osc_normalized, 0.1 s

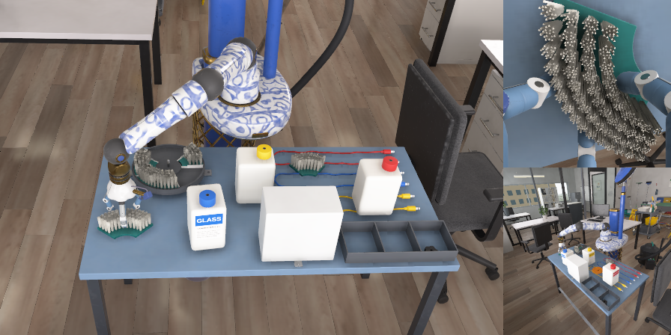R 440 -457 39, -1 0 -100, 41 -91 0, 56, tips 0 -35 147, 32 19 147, -31 17 147. Base. Camera 1729 -468 1272, -74 24 -63, 26 96 6

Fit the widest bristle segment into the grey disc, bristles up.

[0.001, -0.004, -0.003, 0.000, 0.000, 0.000, 0.42, 0.000, 0.024, 0.004, -0.030, -0.019, -0.004, 0.024, -0.015, -0.003, 0.000, 0.000, 0.000]
